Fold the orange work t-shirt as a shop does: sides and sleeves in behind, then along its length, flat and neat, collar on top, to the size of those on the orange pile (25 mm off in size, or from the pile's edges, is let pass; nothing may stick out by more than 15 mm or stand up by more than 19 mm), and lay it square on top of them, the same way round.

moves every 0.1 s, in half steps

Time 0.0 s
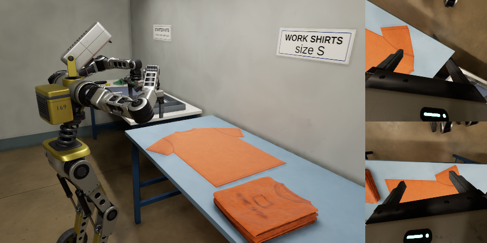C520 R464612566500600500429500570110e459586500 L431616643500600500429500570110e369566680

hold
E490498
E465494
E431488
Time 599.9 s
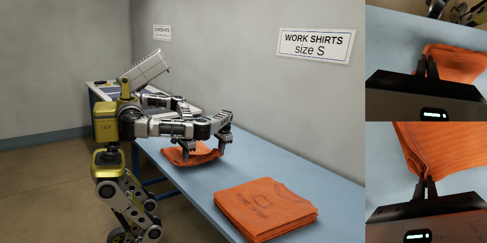C520 R555670579496600506455492589008e520611514 L505670553495600507454492589006e495613620

hold
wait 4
R500492502502498498500 L499494504500498500500e501486504
R497484504 L497486506500498498500e501484506
R497480508 L497482508
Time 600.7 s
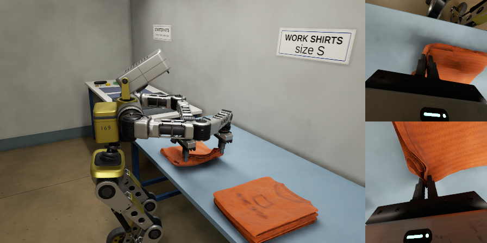C520 R554669580496600507454492588008e520610513 L505669554496600507454492588006e495611621

R497478510 L495480509
R497480510 L496478512
R497474510 L496476512498500500500
R494474511 L494474511
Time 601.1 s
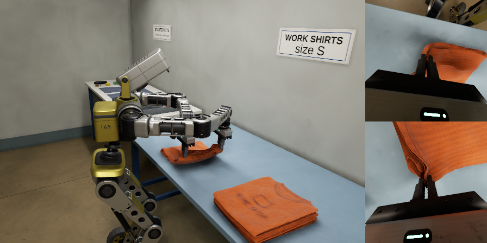C520 R554664582496600507454492588008e520607515 L504664556496600506454493588006e495609624

R494474513498500498500 L494472513
R494472515 L494472515500502500500
R494470515498500500500 L494472517498502500500
R496470516 L493470519
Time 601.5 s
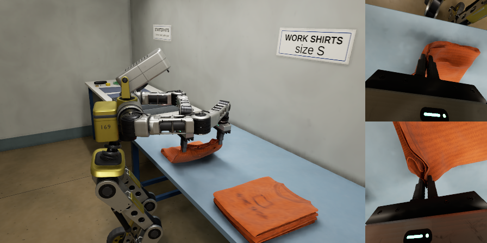C520 R552658585497600506454493589008e520604518 L503658559497600505454494589006e495607628

R496470518498502500500 L493470519
R494470517 L491470519500502498500
R494470517 L491470519
R493470519500500498500 L493470521498502500500
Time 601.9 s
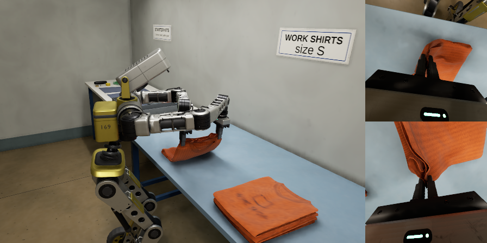C520 R551651589497600505455494589008e520601522 L501651564498600505455495589006e495603632

R493470519500502498500 L493470523
R491470519498502500500 L491472523500502500500
R493472519498502500500 L491472523500502500500e495482522
R493472521 L491472523500502500500e493470525
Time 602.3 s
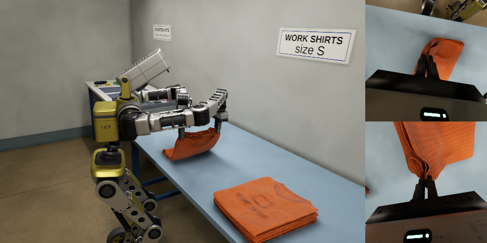C520 R550645593498600504456495590008e519597526 L499645569498600504456496590006e494600638

R493472519500502500500 L491474525500502500500e488458527
R493474519500502500500 L491476523500502500500e488466527
R493476519500504500500 L491476523e493486525
R493478519 L493476523500502500500e493490523
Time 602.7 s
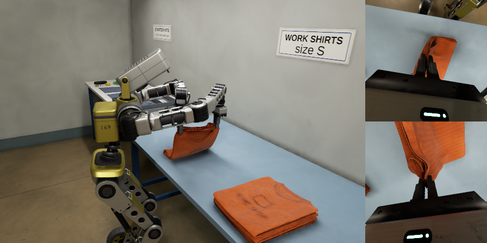C520 R548639597498600504458495591008e518594531 L497639574498600504458496590006e492594643

R493480519 L493480521500504500500
R494482517498502500500 L493482519
R496482516 L493482519e489478521
R496484514 L493484519500502500500e487474521
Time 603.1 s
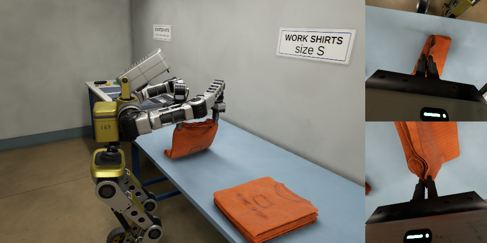C520 R547635601498600503459496591008e517592535 L496635579499600504459496591006e490591648

R496486512 L494488515e490480517
R497492508500502500500 L497492508e492486511
hold
hold
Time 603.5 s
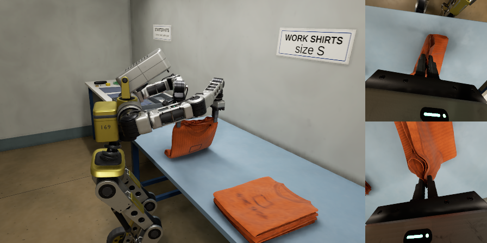C520 R546633603498600503460496592008e516591537 L495633581499600503460496592006e488587650

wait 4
R500498500
R500490500e500488498 L500490500e500492500
R500478500e500474498 L500476500e500478502
R500464500e500462498 L498464500e500464502
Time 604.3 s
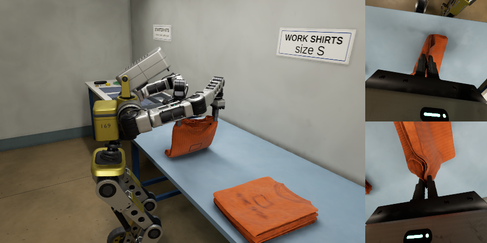C520 R546630603498600503460496592008e516589537 L495630581499600504460496592006e488585650

R500452500e500454498 L500454500e500456500
R500444500e498450500 L500444500e498450500
R500446500e498452502 L500446500e498452500
R500454500e500456500 L500456500e500458500
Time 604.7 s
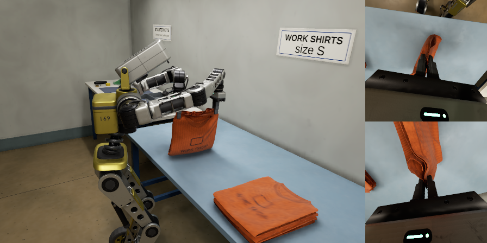C520 R546619603498600503460496592008e516578537 L495619581499600504460496592006e488575650

R500458500e500458498 L500458498e500458500
R500460500e500458498 L498460498e500458500
R500460500e500458498 L498460500e500458502
R500458500e500458498 L500458500e500458502
